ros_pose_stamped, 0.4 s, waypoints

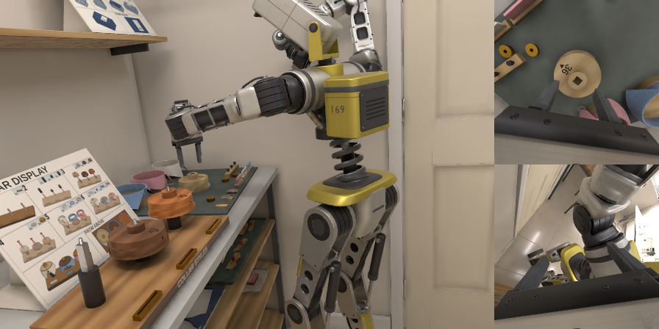R 177 -162 392, -72 -24 -64, -69 19 70, 110. L 555 209 114, -1 0 -100, 9 100 0, 64. Base. Camera -732 933 467, 76 -59 -26, -63 -77 -11
right_pose: {position: {x: 0.1767, y: -0.1615, z: 0.3925}, orientation: {x: 0.613, y: -0.668, z: -0.171, w: 0.385}}
right_gripper: {position: 0.1100}
left_pose: {position: {x: 0.5551, y: 0.2093, z: 0.1135}, orientation: {x: -0.046, y: -0.999, z: 0.001, w: 0.003}}
left_gripper: {position: 0.0641}
base: {forward: 0.0000, left: 0.0000, turn_left: 0.000}

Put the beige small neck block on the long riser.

right_pose: {position: {x: 0.1764, y: -0.1609, z: 0.3926}, orientation: {x: 0.613, y: -0.668, z: -0.171, w: 0.385}}
left_pose: {position: {x: 0.5539, y: 0.2110, z: 0.0638}, orientation: {x: -0.047, y: -0.999, z: 0.003, w: -0.001}}
base: {forward: 0.0000, left: 0.0001, turn_left: 0.000}
